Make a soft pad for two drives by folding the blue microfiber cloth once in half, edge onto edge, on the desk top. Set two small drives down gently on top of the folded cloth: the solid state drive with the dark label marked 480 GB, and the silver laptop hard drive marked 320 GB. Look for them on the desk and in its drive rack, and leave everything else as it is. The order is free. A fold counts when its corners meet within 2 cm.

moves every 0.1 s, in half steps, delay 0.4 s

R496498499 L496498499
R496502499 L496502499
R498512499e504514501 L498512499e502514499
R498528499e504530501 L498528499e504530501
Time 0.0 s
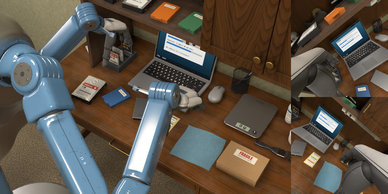C545 R525796513500600501558499582136t521485675i530648677m506649678r482650673l460647646e470762386 L465790601500600500442500418136t521515675i530352677m506351678r482350673l460353646e365804586

R498542499e504544501 L496544499e502544501
R498552499e499548502 L498554501e496550499
R498552501e499548502 L498554501e497548497
R496548501e499546502 L496548499e499546498
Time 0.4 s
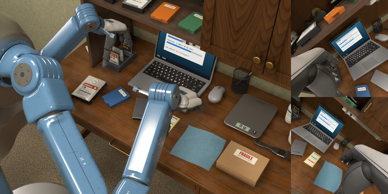C545 R525798513500600501558499582136t521485675i530648677m506649678r482650673l460647646e469762386 L465792601500600500442500419136t521515675i530352677m506351678r482350673l460353646e364805586

R496540499e502544501 L496540499e502542499
R496538499e502544501 L496540499e504542501
R498538499e504542501 L498540499e504542501
R498538499e504542501 L498540499e504542499
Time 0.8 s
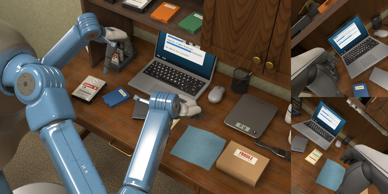C545 R525809513500600500558500582136t521485675i530648677m506649678r482650673l460647646e469772386 L465803601500600500442500418136t521515675i530352677m506351678r482350673l460353646e364815585

R498540499e504542501 L498540499e504542499
R496540499e504544501 L496540499e504544501
R498536499e506544502 L496536499e508542502
R498524499e508536502 L498524501e510534503
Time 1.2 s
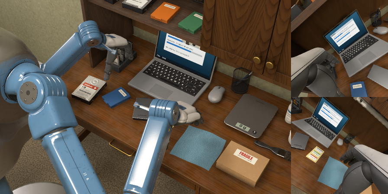C545 R525817513500600501558499582136t521485675i530648677m506649678r482650673l460647646e469781386 L465811601500600500442500418136t521515675i530352677m506351678r482350673l460353646e364823586

hold
L498498499
hold
L496500499
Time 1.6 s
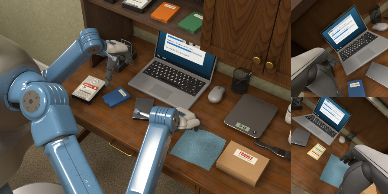C545 R525825513500600501558499582136t521485675i530648677m506649678r482650673l460647646e469789386 L465819601500600500442500418136t521515675i530352677m506351678r482350673l460353646e364832586

hold
hold
Li499500500m500502500
Li497500500m500527498r500515502l500503502
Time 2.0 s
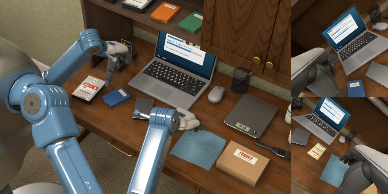C545 R525826513500600501558499582136t521485675i530648677m506649678r482650673l460647646e470792386 L465820601500600500442500418136t521515675i530352677m506351678r482350673l460353646e365834586

Li494500500m501563479r501559491l502531509
Li493500499m502576446r502583458l509576494
Lm503554440r503569425l510586454
Lm502522458r502531435l506553436
Lm501505484l501513452
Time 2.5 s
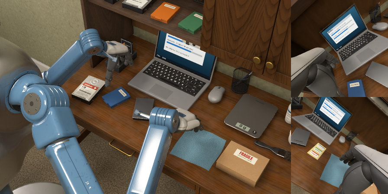C545 R525826513500600501558499582136t521485675i530648677m506649678r482650673l460647646e470792386 L465820601500600500442500418134t521515675i528352677m506369677r482361674l460356647e365834586

Lm500502491r501500492l499498479
Lm500500493r501500497l501500495
Ri499500500m500497500 Ll501500497
Ri497500500m500473498r500485502l500497502 Ll501500497
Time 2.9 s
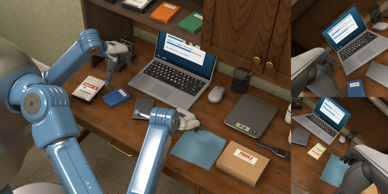C545 R525826513500600501558499582136t521485675i530648677m506649678r482650673l460647646e470792386 L465820601500600500442500418097t521516675i522357678m509438613r485443599l469447598e365834586

Ri494500500m501438479r501441491l502469509 Ll501499498
Ri493500499m502424446r502417458l509424494 Ll501499499
Rm503446440r503431425l510414454
Rm502478458r502469435l506447436
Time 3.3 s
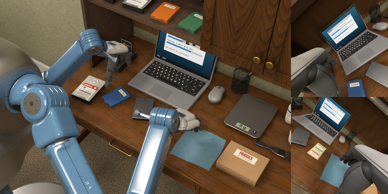C545 R525826513500600501558499582136t521485675i529649677m506647678r482649673l460647646e470792386 L465820601500600500442500418097t521516675i522357678m509438605r486443594l469445587e365834586

Rl501487452
Rm500498491r501500492l499502479
Ri500502499m500500493r501500497l501501492 Li500498499
R506498500t500503501 L510500486499500496500t500497501e506496508
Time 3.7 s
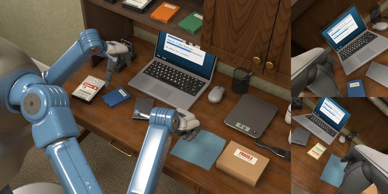C545 R525826513500600501558499582098t521484675i522644678m508564620r485558613l469557621e470792386 L465820601500600500442500418097t521516675i522357678m509438605r486443594l470444585e365834586

R521498500501498502500t500504501i500499500l501500497 L529502465494498492500i500501500l500500499e508488521
R537500501503498503500t500512503i500492502m500500496r500501497l501501497 L552506444491498487500t500488503i500507502m500500497r500499497l500500497e515478534
R548500502503498505500t500501500i500503499m500499500r500501500l500500499 L566506432488498484500t500499500i500497499m500500501r499500500l500501500e522470540
R554502499503498505500t500501500i499503498m500500501l500500501 L573508424489498482500t500498500i500498498m500500501r500500501l500500501e525468541
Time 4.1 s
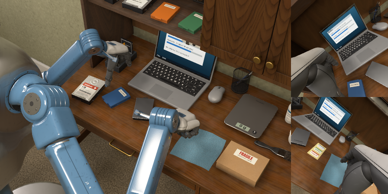C545 R525826513500600501558499582096t521484675i522641679m509562606r486557594l469555586e470792386 L465820601500600500442500418096t521516675i522359679m509438605r486443594l470444585e365834586

R561500499505496506500t500502499i499501497 L574508420487496480500t500498499i500501498r500500502e530464540
R563500500505496506500t500508500i500496498 L574508420485496479500t500492500i500507499e532462539
R563498500505496506500t500510500i500496498 L572508419485498479500t499490500i499509500e535458537
R563500500505498506500t500510500i500495499 L574506420485498479500t499490500i499510500e540452535
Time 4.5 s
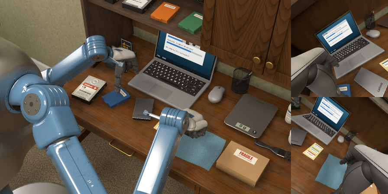C545 R533826513497600502557500582086t522491677i522635680m509561604r486557593l470555584e473791388 L477822590508600494443500418087t522509677i522363679m509438605r486443593l470445584e367831592

R562500502505498504500t500510500i500493500 L574506418485498479500t500490500i500510500e543448531
R562502502505498504500t500510500i500491500 L574508418485498479500t500490500i500510500e548444527
R563500500505496504500t500511500i500490500 L574508420485498479500t500489500i500504500e551440524
R560506501505496506500t500510500i500490500 L574508420485498479500t500490500i500505500e555436518
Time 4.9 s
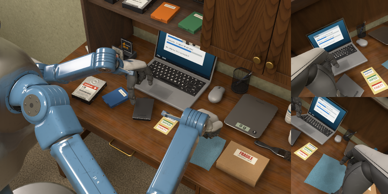C545 R546827513492600504554501584075t522500677i521631678m509562605r486557594l470555585e480788390 L492824574521597487446501416074t521500677i521371678m509438605r486443594l470444585e374823599

R557512504505498506500t500510500i500489500 L574506418485498479500t500490500i500506500e559432511
R539526508503498503500t500510500i500489500 L574510420485498481500t500490500i500510500e562430504
R516534511t500509500i500489500 L574516420487498481500t500490500i500510500e564428494
R492538512502500499500t500509500i500495500 L566530432490498485500t500490500i500511500e554450479
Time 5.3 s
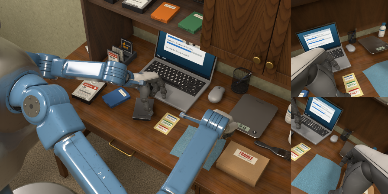C545 R559828514488599506552501586056t522513677i521619678m509562605r486558594l470555585e487784394 L509826558533592480448500415056t521487677i521381678m509438606r486443594l470444585e383812605

R482534511t500502500i500495500 L556544444493500488500t500498500i500505500e537484459
R478530510t500503500 L542552463t500497500i500504500e520510454
R481524509t500502499i500496499 L531550474i500504499e513516458
R486516506t501513498i501487498m500500497r500500497l501501497 L519534487499500498500t501489498i501513498m500500497r500500497l501500497e509512471
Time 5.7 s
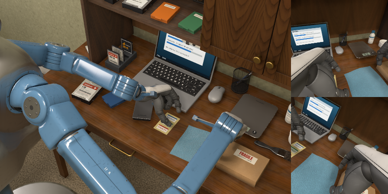C545 R566834516484598508550501586037t522525677i522605678m509562605r486558594l470555585e493782398 L525830542544586473449499414038t521475677i521392678m509438605r486443594l470444585e395798606

R491506502t500502500i499500500m500500501r499500500l501500500 L507514492t500498500i500501500m500500501r499500500l501500500
R496498501500500500500t500506499i500495499m500500499r500500499l500500499 Lm500500501r500500501
Rt499495501i499506501m500500502r500500502l500499501 Li499494501l500500501
R498496499l500500501
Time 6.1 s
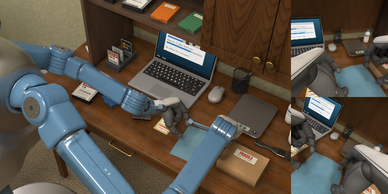C545 R563840518485599508550500586031t522530676i522601678m509562605r486558594l470555585e491784398 L533840535547583472449499414031t521470677i522398678m509438605r486443594l470444585e401797598

L498498499
Rt500499500
R496494499 L498496499
R494494498 L496494499
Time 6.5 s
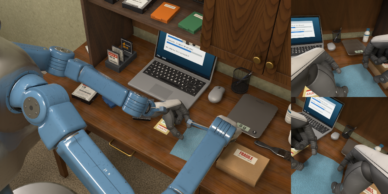C545 R562841518485599508550501586026t522533676i522599678m509562605r486557593l470555584e491785398 L534841534548583471449499414029t521469677i522398678m509438606r486443594l470444585e401798597

hold
hold
R498496499
hold
R498500499 L498500499
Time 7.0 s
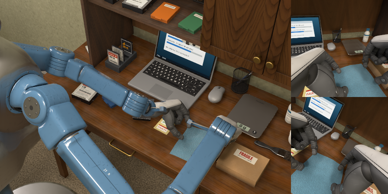C545 R562840518485598508550500586029t521531676i522602678m509562606r486557594l470556585e491785398 L534841534548583471449499414029t521469677i522398678m509438606r486443594l470444585e401798597

R501510498 L499512498
R501522498 L499524498
R502530499 L497532495498500499500
R502534499 L499534496
R502530499 L499530496e499508489
R501524498 L499522498
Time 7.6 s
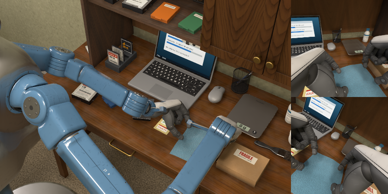C545 R562841518485599508550501586029t521531676i522602678m509562606r486557594l470556585e491785398 L534841534548583471449499414029t521469677i522398678m509438606r486443594l470444585e401798597

L496510499
hold
hold
R496498499 L498498499
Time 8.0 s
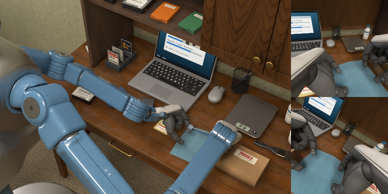C545 R563848517484598508550501586029t521531676i522602678m509562606r486557594l470556585e491787399 L534849533548583470449498414029t521469677i522398678m509438606r486443594l470444585e400801595

hold
R498500499 L498500499
R498502499 L498502499
R498504499 L496504499
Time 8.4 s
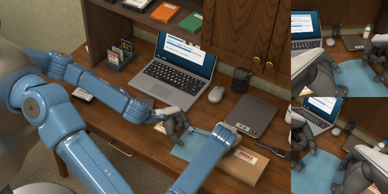C545 R563850517485598508550501586029t521531676i522602678m509562606r486557594l470556585e490788399 L534850533548583470449499414029t521469677i522398678m509438606r486443594l470444585e400802595

R496504499 L496504499
R496504499 L496504499
R496504499 L498504501
R498504499 L498506499
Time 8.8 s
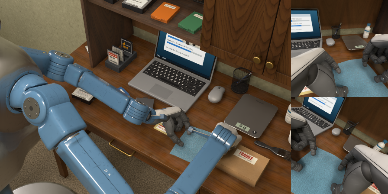C545 R564851517485598508550501586029t521531676i522602678m509562606r486557594l470556585e490788399 L534851533548583471449499414029t521469677i522398678m509438606r486443594l470444585e400802594

R498504499 L498504499
R498504499 L498504499
L498506499
hold
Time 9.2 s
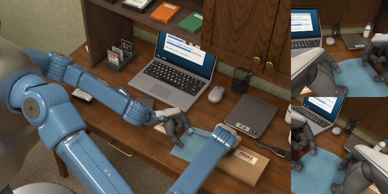C545 R563852517485598508550501586029t521531676i522602678m509562606r486557594l470556585e490788399 L534852533548583471449499414029t521469677i522398678m509438606r486443594l470444585e399803594

R498504499i499502500
hold
Lt499501500i499500500
hold
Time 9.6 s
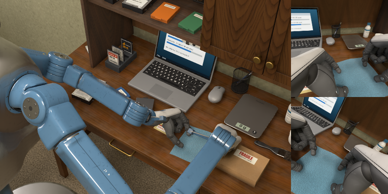C545 R563852517485599509550500586029t521531676i522601678m509562606r486557594l470556585e490789400 L534853533548582471449499414029t522469677i522398678m509438606r486443594l470444585e399803594

hold
Ri499503501
Rt500502500i500500501 Lt499498500i499502500
Rt500505500i500496500 L498504499t499495500i499505500
Ri500495500 Lt500495500
Rt500504500i500495500 Lt500495500i500506500
Rt500504500i500495500 Lt500495500i500507500
Rt500504500i500494500 Li500507500
Rt500504500i500494500 Lt499496500i499508499
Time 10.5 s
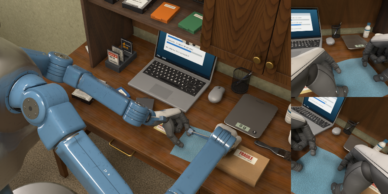C545 R564852517485599509550500586026t522533676i522600678m509562605r486557594l470556585e490789400 L534853533548582471449499414027t522466677i522398678m509438605r486443594l470444585e399803594

R495504496t500504500i500494499 L497504497t500496500i500509499
Rt500504500i500493499 Lt499495500i500509499
Rt500504500 L498504499i500507500
Ri500496500 Lt499496500i500506500
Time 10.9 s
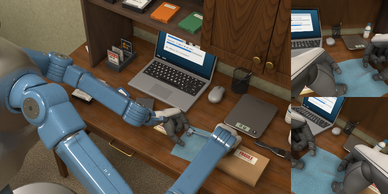C545 R564852518485599509550500586020t522538677i522596679m509562605r486557594l470556585e490789400 L534853533549582471450500414020t522461677i522402679m509438605r486443594l470444585e399803594

Rt499504500i500496500 Lt499495500i500506500
Rt499504500 Lt499495500i500507500
Rt499505500i500496500 Lt499494499i500508499
Rt499506500i500496501 Lt499494499i501508499
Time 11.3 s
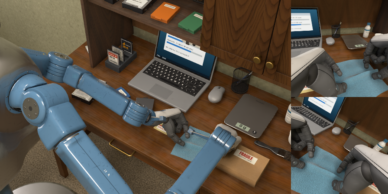C545 R564852517485599508551500586012t522542677i522589678m509562605r486557594l470556585e490789400 L534853533548583471449499414011t522457677i522411679m509438605r486443594l470444585e399803594

Rt499507499i500496500 Lt499494500i501507500
Rt500507499i501494500 L499504502i501505500
R496502499t500505500i501493500 Lt499495500i501506500
Rt500504500 Lt499493499i501506499
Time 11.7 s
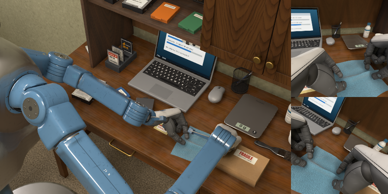C545 R563852517485599508551501586008t522544677i522585678m509562605r486557594l470556585e490788400 L534853533548583471449499414002t522451677i522418679m509438606r486443594l470444585e399803594

R496504499t500504500i501494499 Lt498492499i500506499
R496504499t500505500i501493499 L498504501t498493499
Rt500505500 Lt498493499
Rt500506500i501495499 Lt498492499
